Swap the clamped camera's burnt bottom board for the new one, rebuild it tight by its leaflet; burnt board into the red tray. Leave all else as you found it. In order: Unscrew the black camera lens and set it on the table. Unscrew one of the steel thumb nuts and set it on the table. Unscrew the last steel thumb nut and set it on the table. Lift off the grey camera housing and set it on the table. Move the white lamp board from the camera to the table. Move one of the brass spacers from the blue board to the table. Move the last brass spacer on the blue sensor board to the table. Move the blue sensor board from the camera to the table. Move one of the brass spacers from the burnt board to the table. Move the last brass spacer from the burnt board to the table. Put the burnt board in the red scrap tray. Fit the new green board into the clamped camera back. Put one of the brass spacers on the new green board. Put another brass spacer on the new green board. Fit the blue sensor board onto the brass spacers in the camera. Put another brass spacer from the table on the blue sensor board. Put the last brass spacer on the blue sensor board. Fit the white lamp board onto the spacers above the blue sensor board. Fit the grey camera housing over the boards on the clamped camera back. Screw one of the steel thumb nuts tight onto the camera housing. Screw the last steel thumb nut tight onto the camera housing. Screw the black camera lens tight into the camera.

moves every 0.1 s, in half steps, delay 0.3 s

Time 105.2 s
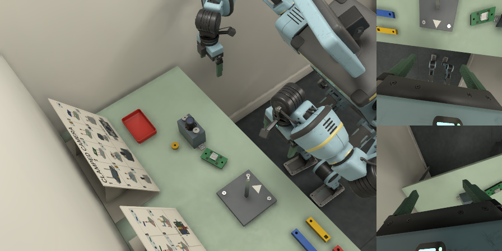C556 R498759489500600500550500413110e533697557 L550751396501600500451500587110e604730353

hold
B500502501
B501506502
B501513505
B501519507
B502525509
B502529510
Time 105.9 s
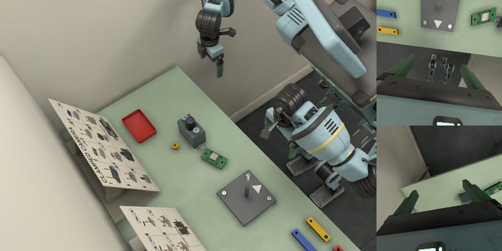C556 R500759485501600500551500414110e534697554 L552751392501600500450500586110e606730350

B502531512
B503533513
B503534513
B502533512
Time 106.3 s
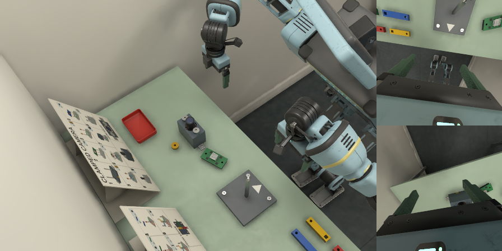C556 R506759468500600500553500415110e537697540 L561751378501600500447500585110e615730338

B502531511
B502527510
B502523509
B502518507
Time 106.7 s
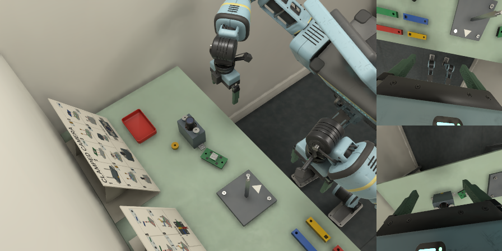C556 R512759452500600500556500417110e541697522 L570751363500600500444500583110e627730324

B501512504
B500506502
hold
hold
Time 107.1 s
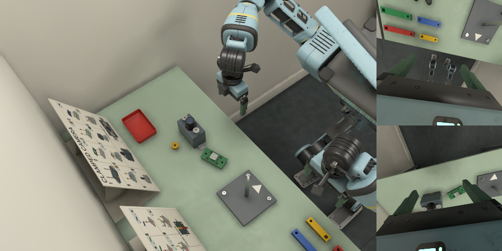C556 R516759441500600500558500419110e544697513 L577751354500600500442500582110e634730316

hold
hold
hold
hold
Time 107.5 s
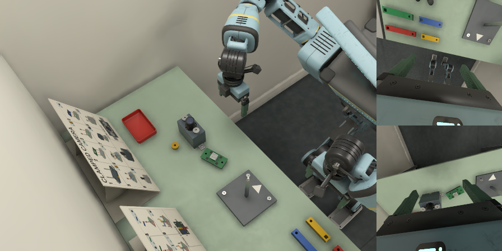C556 R516759441500600500558500419110e544697513 L577751354501600500442500582110e635730316

hold
R500498500 L500498500
R500492500e502492501 L500492500e502490501
R500480500e504480499 L500480500e503478503
R502468501e506468500 L502468501e503468503
R502460501e506460500 L502458501e502462505
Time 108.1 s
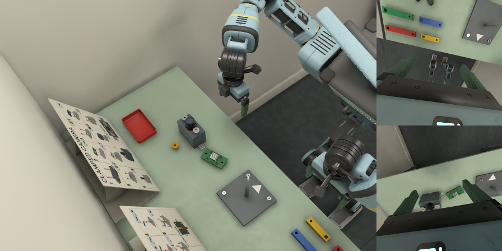C556 R516759441500600500558500419110e544696512 L577750354501600500442500582110e635729316

R500450500499500502500e509454499 L500450500499500502500e502454507
R500448500e509456499 L500450500e502454507
R500454500e507460498 L500456500e502458507
R500464500e504462499 L500462500e502462505
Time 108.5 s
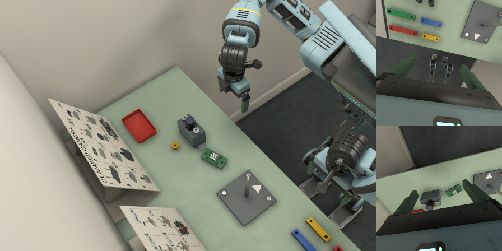C556 R516749441500600500558500419110e546688512 L577741354500600500442500582110e635720317

R500462500e504460499 L500462500e502460505
R500456500e506456500 L499458502e504458506
R500456500e506456500 L502458501e504458508
R500456500e506456500 L502456501e504456506
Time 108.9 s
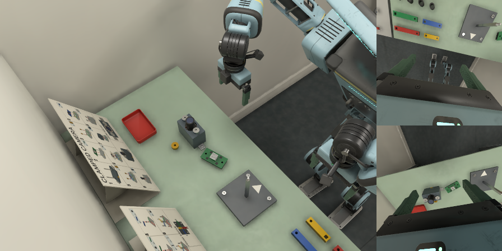C556 R517741441499600500558500419110e547679512 L577732354500600500442500582110e636711319

R500460500e506456500 L500458500e504458506
R500460500e506456500 L500460500497500501500e506458508
R500460500e508454501 L500458500e506458508
R502456501499500502500e509452499 L500456500e506458508
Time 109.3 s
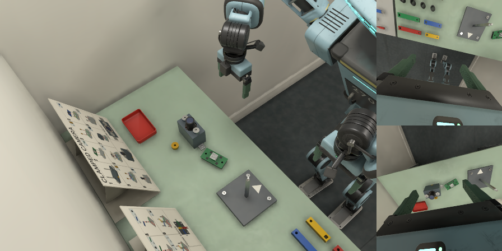C556 R517730441499600500558500419110e549669512 L577721354500600500442500582110e637702320

R502456501e509452499 L502456501e507456511
R500458500e510452497 L502458501e509456511
R498460499e510454495 L500460500e508458513
R500466500e508458494 L498466499e508464513
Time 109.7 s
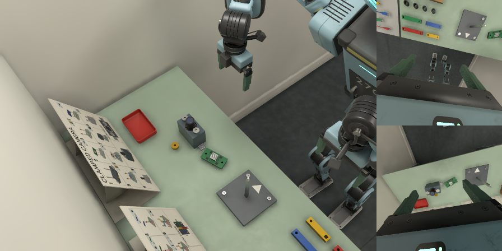C556 R517721441499600500558501419110e550659511 L577713354499600499442500582110e638692322

R501474498501500498500e506462494 L498474499503500499500e510468514
R499484497e503468491 L499484497e512472515
R496500499501500498500e499486491 L497500497501500498500
R496506499501500498500 L497508497
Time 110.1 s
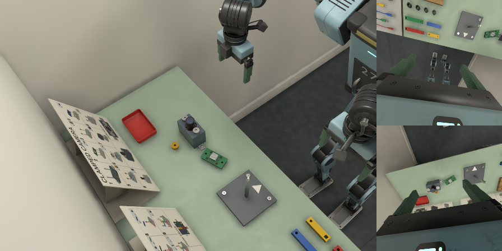C556 R517713441499600500558500419110e552649510 L577704354499600499442500582110e640683325

hold
R500490500
hold
hold
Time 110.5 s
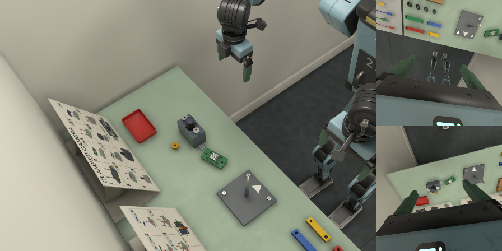C556 R516713441501600501558500418110e552648508 L576705354501600500442500582110e641683326

R497498501
R493496508499504502500
R488490521501512503500
R484486539501520504500
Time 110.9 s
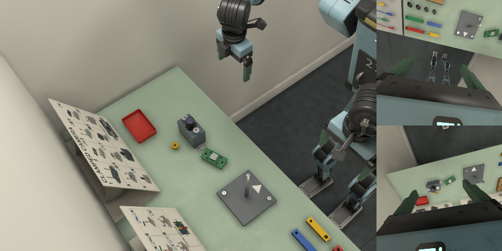C556 R516713441500600500558500418110e552648509 L577704354500600500442500582110e641682326

R477484555500526506500
R472484569500532506500e520494545 L499498502
R470484581499540508500e525492551
R471484591499546508500e528498560
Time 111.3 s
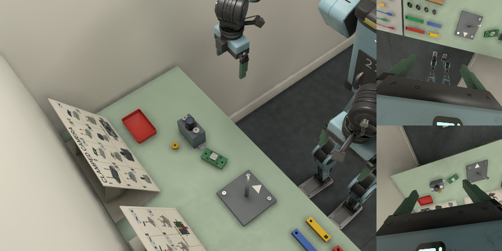C556 R513711447498600501548501413110e554647514 L577704354500600500442500582110e641682326

R474486599498548506500e529504563
R479496603496552505500
R484500607496554505500
R491510605495554502500
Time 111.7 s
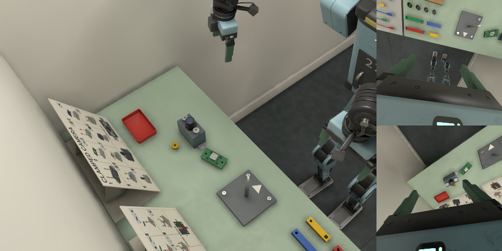C556 R507707466493600501519503402110e560647527 L577704354500600500442500582110e641682326

R495520600494556500500
R501530589492554497500
R507536577491550495500
R509542565491546495500
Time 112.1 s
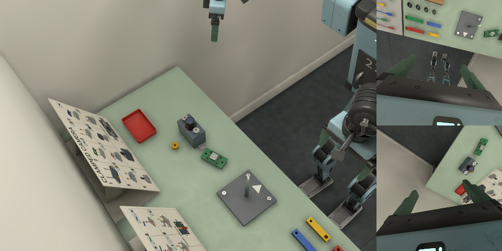C556 R504709489491600500477498403110e566653543 L577704354500600500442500582110e641682326

R511546553492544493500e517546544
R514546539492538491500e508550537
R512548527494534492500e508548532
R511544517496530494500e503540522
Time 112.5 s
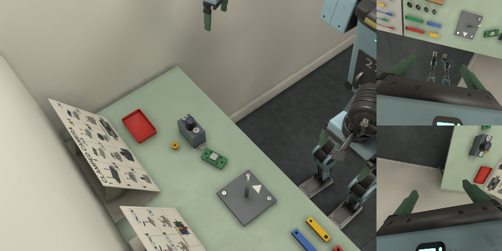C556 R506719506494600496439493421110e571663555 L577704354500600500442500582110e641682326

R512540508496524492500e500538517
R511534504496520492500e497538514
R508528501498516495500e499530510
R504520499497510497500e500520506
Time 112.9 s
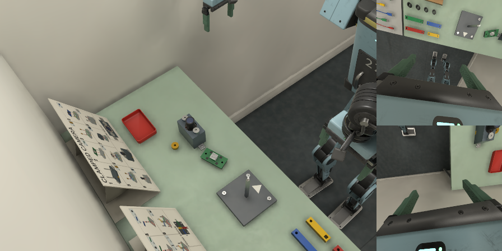C556 R508728510498600492424494436110e572673560 L577704354500600500442500582110e641682326

R503514499499506497500e499512504
Re499506502
hold
hold
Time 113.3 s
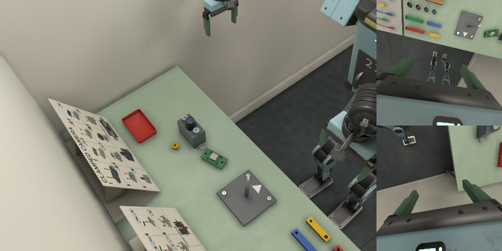C556 R510734510501599490417495444110e571678562 L577704354501600500442500582110e641682326

R500498500
hold
hold
R501504498498502499500
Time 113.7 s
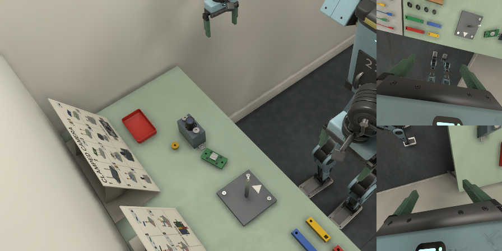C556 R510734510501600490417496445110e571678562 L577704354500600500442500582110e641682326

R503510497499506497500e501510504
R506518496499510496500e498520506
R507524492498512495500e496526505
R508532488498514495500e494532504
R511536481498516493500e489536501
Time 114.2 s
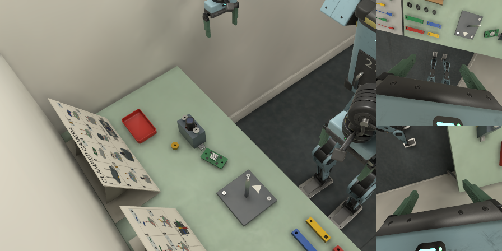C556 R511735510502599490415496447110e571680562 L577704354500600500442500582110e641682326

R511538474499518491500e485544499
R512542466499520491500e482548496
R512540458498520493500e478546490
R516542448501518492500e474544485
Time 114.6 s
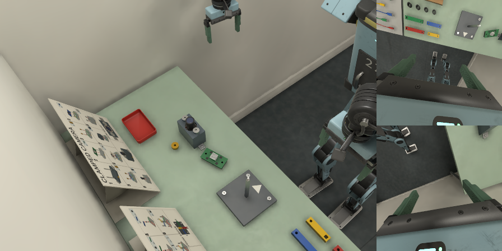C556 R513743507506599488409500458110e568688563 L577704354500600500442500582110e641682326

R513534443503518492500
R516534440504516493500
R514524435505514498500e466532471
R514520435506514500500e462520464
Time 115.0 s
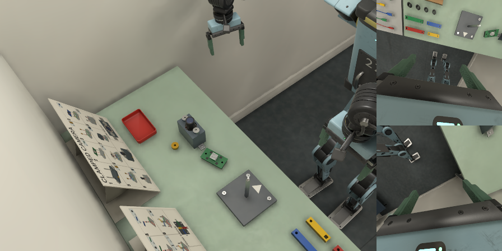C556 R516751497510599487404506472110e563698559 L577704354500600500442500582110e641682326

R511512436506512502500e464514462
R512510441508512503500e466510463
R511504444509510505500e467506461
R508498452508508507500e470498464
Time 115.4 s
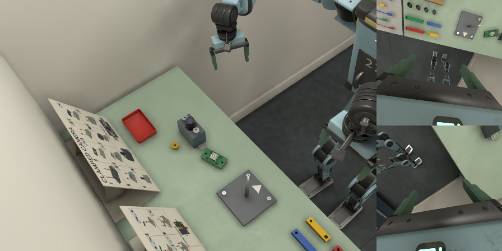C556 R519756482510599490402508483110e555703552 L577704354500600500442500582110e641682326

R505498460508508507500e475494468
R505496466506508506500e478492471
R503494473504506506500e483492475
R503498480504504506500e486494478
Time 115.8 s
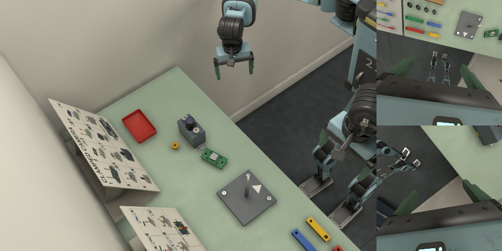C556 R521757471505600496401505491110e548703543 L577704354500600500442500582110e641682326

R501496485502502505500
hold
R500500500
hold
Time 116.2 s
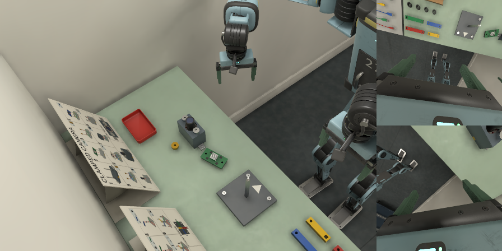C556 R522756465501600500400501495110e545702539 L577704354500600500442500582110e641682326

hold
B502500500
B509499500
B522498500
B536497501
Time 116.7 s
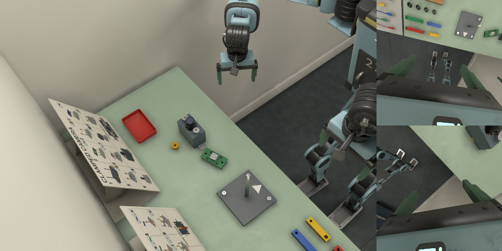C556 R522756465500600500400500495110e545702539 L577704354500600500442500582110e641682326

B548497501
B555496501
B559495501
B559495501
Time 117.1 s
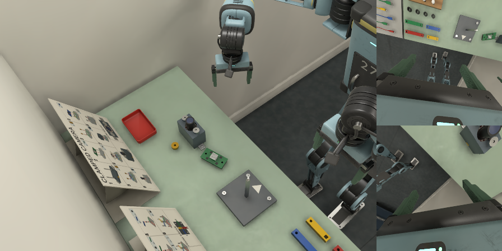C556 R509756458500600500400500495110e532702531 L565704347500600500442500582110e629682319

B556496501
B550497501
B539497501
B527498500
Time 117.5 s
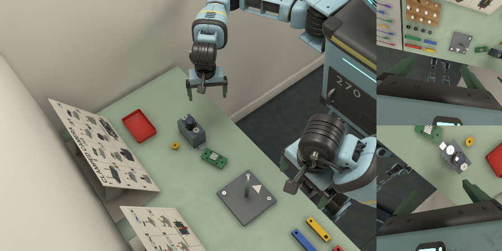C556 R486756443500600500400500495110e510702517 L542704332500600500442500581110e606682305

B514499500
hold
hold
hold
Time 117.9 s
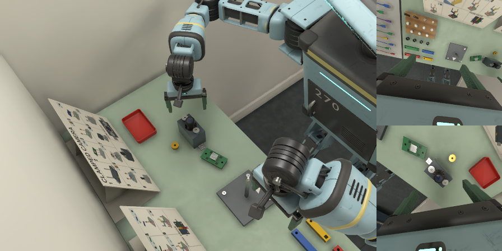C556 R475757436501600500400501494110e498702510 L530704325501600500442500581110e595682298

hold
hold
hold
hold
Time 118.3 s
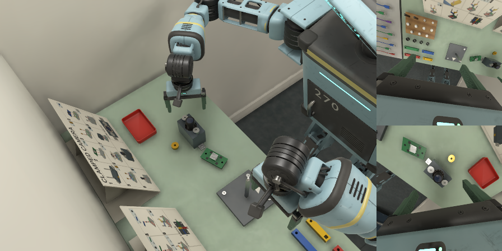C556 R476756436500600500400500494110e499702510 L532704326500600500442500581110e596682298

hold
hold
hold
hold
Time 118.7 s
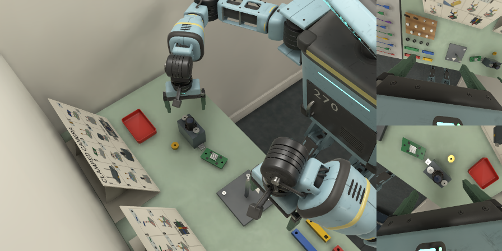C556 R476756436500600500400500494110e499702510 L532704325500600500442500581110e596682298

hold
hold
R502512501500500500460
R504528501500498500460
R506550500500496500460
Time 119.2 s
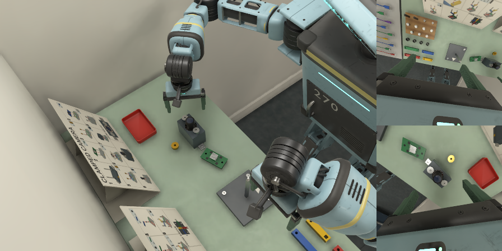C556 R476756436500600500400500494110e498702510 L531704325500600500442500581110e596682298

R506562500500496500460
R506554500500496500466
R502534501
R500518500
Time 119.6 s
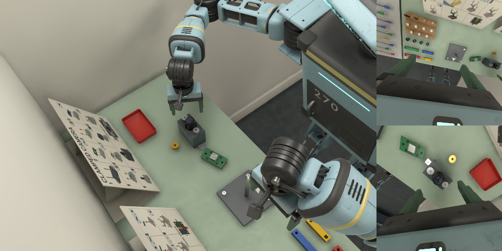C556 R477764436500600500400500493073e499705510 L531704325500600500442500581110e596682298

hold
hold
hold
hold
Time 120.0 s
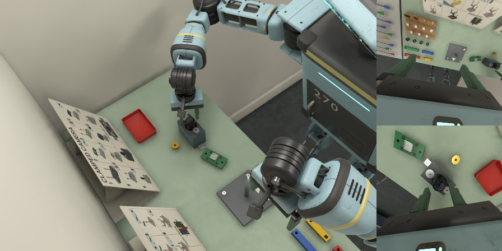C556 R477771436500600500400500491046e499706510 L531704325500600500442500581110e596682298

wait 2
R500514500
R500530500
R500538500
R500534500
R502520501
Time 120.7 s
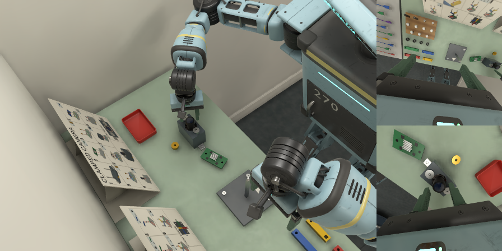C556 R477775436500600500400500491046e499707510 L531704325500600500442500581110e596682298

hold
R500500500
R500500500500500500475
hold
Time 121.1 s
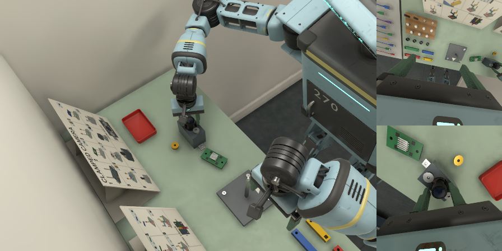C556 R477779437500600500400500491046e499709509 L531704325500600500442500581110e596682298

hold
hold
hold
hold
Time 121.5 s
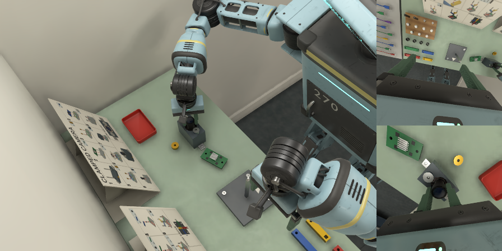C556 R477779437500600500400500491033e499709509 L531704325500600500442500581110e596682298

R500500500500474500500
R500500500500446500500
R500500500500420500500e499494497
R500500500500402500500
R501500498500394500500
R500500500500392500500
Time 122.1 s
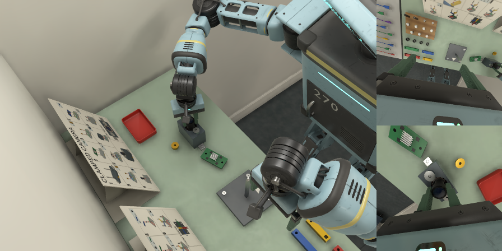C556 R477779437501600500407500465033e498708509 L531704325500600500442500581110e596682298

R502500501500392500500
R502500501500392500500e498492499
R502500501500394500500
R502500501500394500500
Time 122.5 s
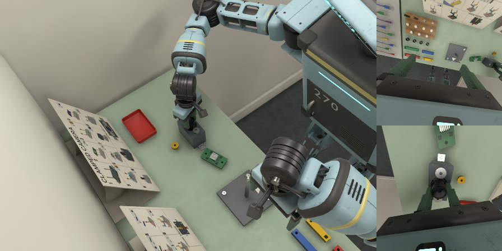C556 R477779436501600500461500408033e498708509 L531704325500600500442500581110e596682298

R502500501500390500500
R502500501500390500500
R502500501500394500500
R502500501500394500500e499492502
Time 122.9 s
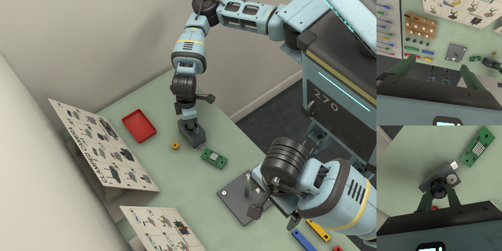C556 R477779436501600500541500409033e498707509 L531704325500600500442500581110e596682298

R502500501500392500500
R502500501500392500500
R502500501500392500500
R502500501500392500500
